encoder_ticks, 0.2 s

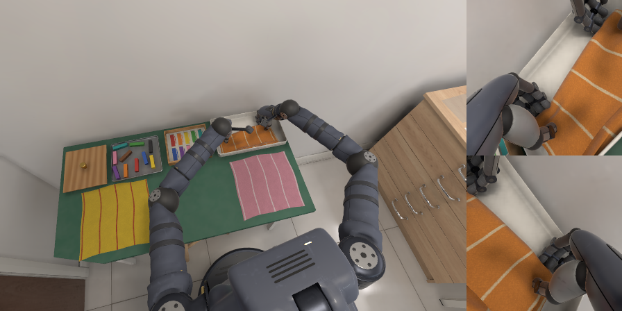R joints 77 41 -77 74 -109 59 -165, 682 -233 20, -6 -3 -100, 94 33 -6, 24, tips 15 30 124, 21 69 125, 4 70 125, -13 66 122, -28 68 109. L joints 72 3 -68 62 45 -73 37, 663 -55 20, -7 2 -100, -95 31 8, 24, tips 16 -29 124, 21 -68 125, 4 -69 125, -13 -65 122, -27 -67 109. Torso joints 534. Base. Camera 110 106 924, 45 -16 -88, -28 -96 3
2922,2511,1168,2891,804,2715,174,24,15,30,124,21,69,125,4,70,125,-13,66,122,-28,68,109,2870,2084,1273,2758,2565,1222,2469,24,16,-29,124,21,-68,125,4,-69,125,-13,-65,122,-27,-67,109,534,0,0,2048

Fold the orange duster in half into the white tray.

2922,2508,1166,2882,814,2727,165,20,15,31,124,21,66,125,4,69,125,-13,64,122,-27,66,109,2870,2081,1272,2751,2572,1212,2464,20,16,-31,124,21,-65,125,4,-68,125,-13,-64,122,-27,-66,109,534,0,0,2048
